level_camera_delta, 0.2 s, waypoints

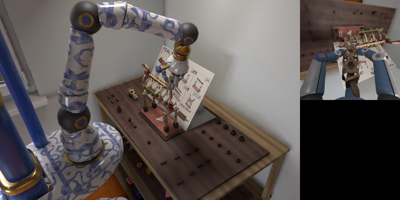R 63 516 868, -18 92 34, 1 -34 94, 33, tips 0 -23 146, 22 12 146, -21 12 146. Base. Camera 833, -3 57 82, 100 6 0

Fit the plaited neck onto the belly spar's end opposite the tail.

R500518500500500499485t500513494i483490492m516491492 B500500500
